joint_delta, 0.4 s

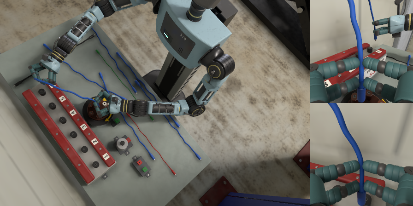R joints 38 40 -38 84 33 -19 109, 719 -226 234, 93 31 -21, 31 -95 0, 3, tips 19 -9 109, 19 10 109, -19 10 109, -19 -10 108. L joints 14 14 -27 104 47 -30 64, 572 -14 215, 70 -70 -13, -70 -71 0, 3, tips 19 9 109, 19 -10 109, -19 -10 109, -19 10 109. Torso joints 757. Base. Camera 710 322 1263, -33 -14 -93, -76 62 17

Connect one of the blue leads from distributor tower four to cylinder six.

R413321666390258625508497t500509493i500487490m500488491r500512491 L587520430318947598101497t500492494i500513490m500513490r500487490 B500500500
